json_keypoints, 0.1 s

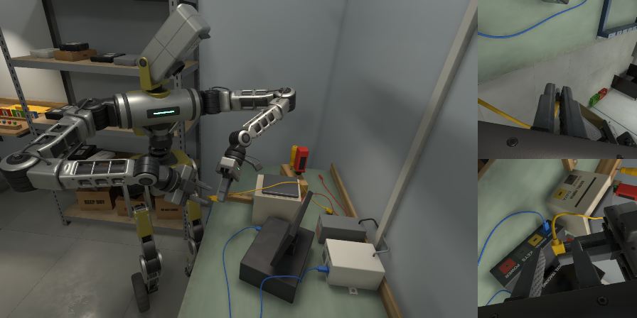R 409 29 210, 1 79 -61, -44 55 71, 33. L 428 77 195, 44 -55 -71, 44 -56 70, 8. Base. Camera 1020 -239 697, -75 47 -47, 51 86 5
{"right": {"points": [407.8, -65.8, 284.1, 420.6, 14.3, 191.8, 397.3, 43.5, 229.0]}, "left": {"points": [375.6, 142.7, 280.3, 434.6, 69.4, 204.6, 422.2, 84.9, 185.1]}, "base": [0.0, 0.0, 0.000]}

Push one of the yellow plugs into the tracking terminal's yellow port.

{"right": {"points": [407.6, -63.0, 282.1, 420.4, 17.1, 189.8, 397.1, 46.3, 227.0]}, "left": {"points": [375.6, 142.8, 280.4, 432.9, 71.6, 201.9, 424.0, 82.8, 187.9]}, "base": [0.0, -0.1, 0.000]}
